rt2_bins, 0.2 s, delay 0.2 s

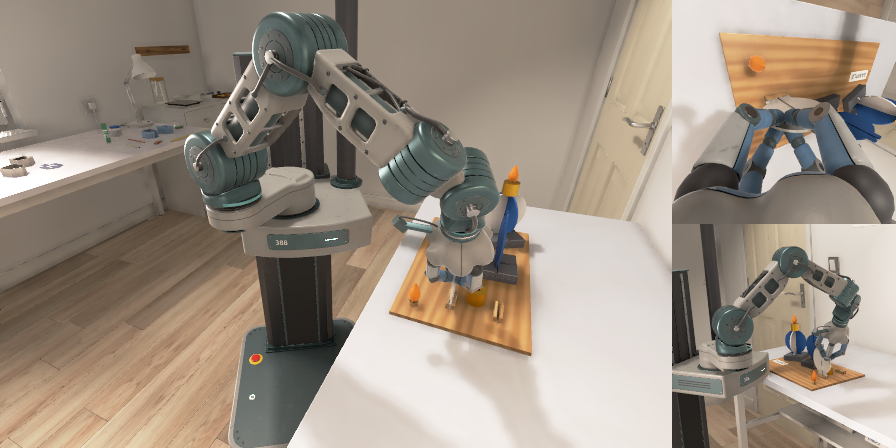R 339 310 109, -43 27 -86, -13 92 36, 4, tips 0 -12 157, 13 0 156, 0 11 157, -12 0 157. Base. Camera 846 27 503, -88 10 -47, 12 99 -1

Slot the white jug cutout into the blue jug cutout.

0 128 128 134 128 128 128 255 128 128 128 128 128 128 128 128 128 128 128 128 128 128 128
